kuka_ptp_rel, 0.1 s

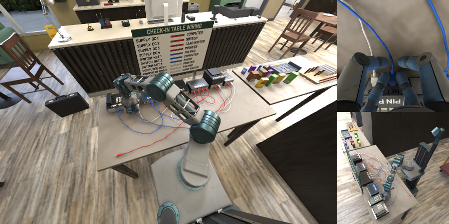R joints 34 -76 53 64 5 61 -6, 588 244 39, 6 0 -100, 71 71 4, 28, tips 0 -26 158, 27 0 158, 0 21 159, -22 0 159. Torso joints 576. Base. Head -17 54. Camera 10 141 719, 56 -17 -81, -30 -95 0

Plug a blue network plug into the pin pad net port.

GRIP(13.9)
SET_thumb({thumb_x 0.0, thumb_y 0.9, thumb_z -0.1})
SET_index({index_x -3.1, index_y 0.0, index_z -0.1})
